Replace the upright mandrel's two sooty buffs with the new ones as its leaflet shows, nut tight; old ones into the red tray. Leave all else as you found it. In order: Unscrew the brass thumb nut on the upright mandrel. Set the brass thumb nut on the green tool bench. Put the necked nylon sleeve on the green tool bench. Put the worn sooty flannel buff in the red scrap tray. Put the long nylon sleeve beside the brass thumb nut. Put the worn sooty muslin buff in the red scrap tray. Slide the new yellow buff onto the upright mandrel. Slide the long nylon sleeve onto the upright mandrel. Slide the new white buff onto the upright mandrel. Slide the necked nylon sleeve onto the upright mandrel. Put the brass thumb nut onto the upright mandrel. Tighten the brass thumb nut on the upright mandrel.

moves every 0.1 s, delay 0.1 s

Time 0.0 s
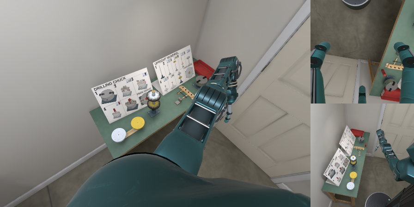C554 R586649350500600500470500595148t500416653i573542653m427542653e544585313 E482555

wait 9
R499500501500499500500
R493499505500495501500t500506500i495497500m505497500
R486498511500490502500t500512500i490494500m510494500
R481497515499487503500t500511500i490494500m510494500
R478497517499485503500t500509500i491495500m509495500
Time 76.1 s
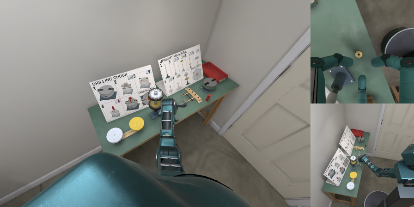C552 R524686368500600501462501408043t500470636i525515636m475515637e513636286 E546552

R498447493
R498447497
R497446502
R495446504
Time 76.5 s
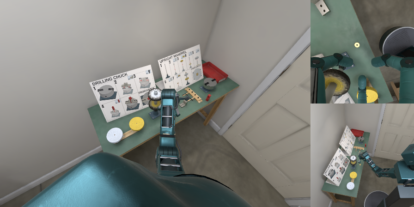C552 R523664366500600501461501408043t500470636i526515636m474515637e512634289 E546552

R488448508
R481452512499498500500
R475457519499496500500
R471463524499495500500
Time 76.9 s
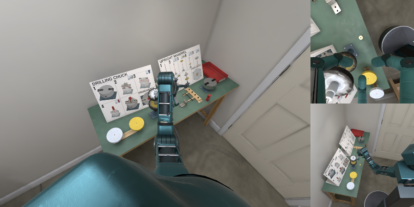C552 R516644371500600501463501407043t500470636i526515636m474515637e509625300 E546552

R469470527499495501500
R471475527500495501500
R477482523500496500500
R483490517500497500500
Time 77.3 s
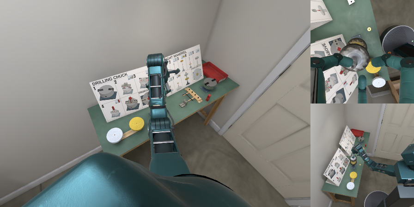C552 R506634381500600500469500405043t500470636i526515636m474515637e505615309 E546552

R490505510
R495518504
R499527501
R500528500
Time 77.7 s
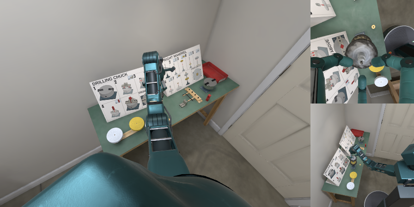C552 R502639385500600499471499404043t500470636i526515636m474515637e503613310 E546552

R500524500
R500518500
R500510500
hold
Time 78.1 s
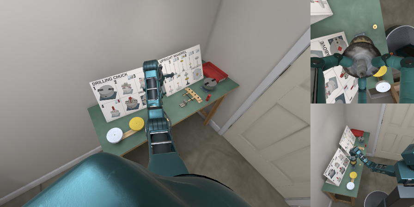C552 R502647385500600500471499404043t500470636i526515636m474515637e503616308 E546552

hold
Rt500504500i498499500m503499500
Rt500509500i493496500m507496500
Rt500512500i490494500m511494500
Rt500510500i490494500m511494500
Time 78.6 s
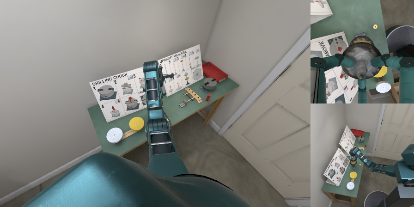C552 R502647385500600500471500404033t500476636i522513637m478512637e503616308 E546552

Rt500507500i495497500m505497500
Rt500495500i496497500m500500499
Rt500499498i496498497m505497496
Rt500502496i494496495m508495494
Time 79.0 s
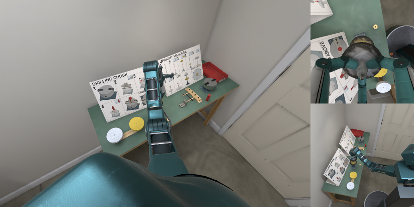C552 R502647385500600500471500404022t500480637i515509637m484510637e503616308 E546552

Rt500503498i495497496m507496496
Rt500503498i495497496m507496496
hold
hold
R501486500
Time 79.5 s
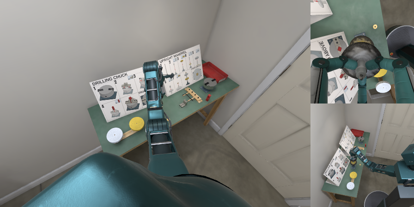C552 R502647385500600500471500404019t500480635i514508636m485509636e503616308 E546552

R501474500
R500467501t500503498i494497496m507496495
R501470499500501500500t500504498i493496496m508495495
R504479495500506500500t500505497i492495495m509495494
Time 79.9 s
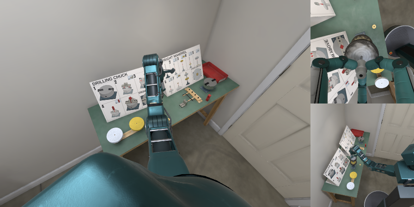C552 R502635384500600500470500405019t500480635i514508635m485508636e503612311 E546552

R508492488500511500500t500504498i493496496m508495495
R512506478500515500500t500503499i495497497m507496496
R515517469500518500500
R513526463499519500500t500504498i494496496m508496495
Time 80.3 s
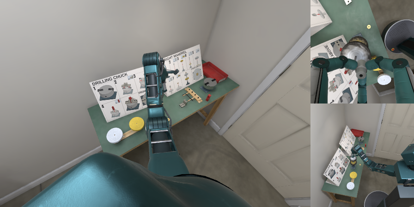C552 R506636376499600501452501412019t500480636i514508636m485508636e503617307 E546552

R509532461499519500500t500505497i493496495m509495494
R501539463500516499500i492495494m510495493
R494545467500513499500
R490549473500510500500t500505497
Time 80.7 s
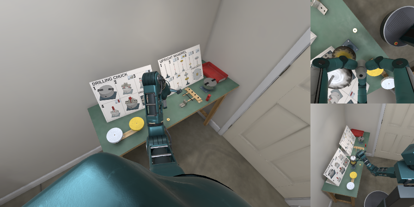C552 R507652361500600502433501426019t500480635i514508635m486508636e502631293 E546552

R488551479499508500500t500503499i495497497m507496496
R490554488499508500500
R491556496499508500500
R493557502499508500500t500504497m507496495
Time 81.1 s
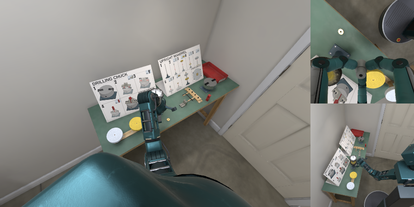C552 R503674355500600500424500435019t500480636i514508636m486508636e501638282 E546552

R494555505500508500500i494496496m508495495
R496550505500508500500t500505497i493495495m509495494
R498543503500506500500m510495493
R500534502t500505497
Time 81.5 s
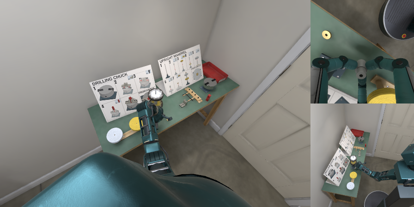C552 R501695357500600499418500443019t500480635i514508636m486508636e501637283 E546552

R500526500501501500500
R500517500
R500510500t500504498i494496496m508495495
R500504500t500503499i496497497m507496496
